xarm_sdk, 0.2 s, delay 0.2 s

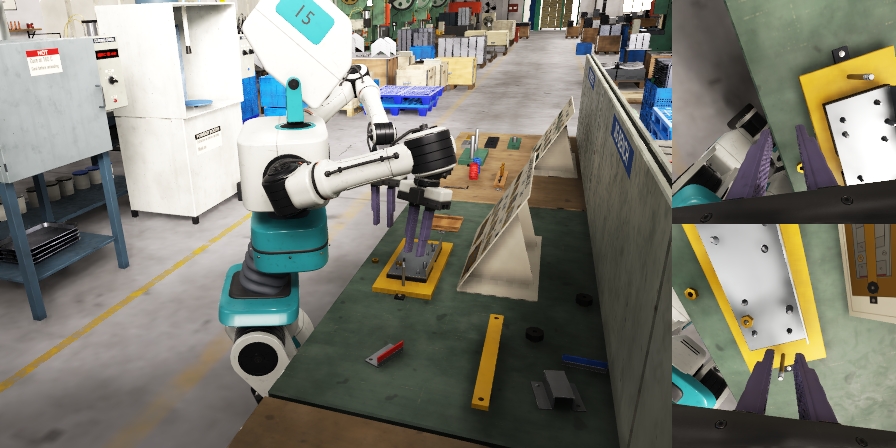R 350 -103 101, -18 -12 -98, 65 -76 -3, 26. L 309 139 88, 0 1 -100, 83 -56 0, 32. Base. Camera 82 -1355 668, 5 93 -36, 100 -7 -3
right.set_servo_cartesian([350.3, -102.8, 101.4, -178.4, 12.4, 41.3])
right.set_gripper_position(173)
left.set_servo_cartesian([308.5, 138.8, 87.8, 180.0, -0.4, 55.8])
left.set_gripper_position(212)
base.move(0.0, 0.0, 0.0)

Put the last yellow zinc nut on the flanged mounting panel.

right.set_servo_cartesian([387.4, -202.4, 116.3, -177.4, 9.8, 49.8])
right.set_gripper_position(385)
left.set_servo_cartesian([278.2, 62.7, 59.4, 179.8, 0.0, 55.8])
base.move(0.1, 0.0, 0.0)
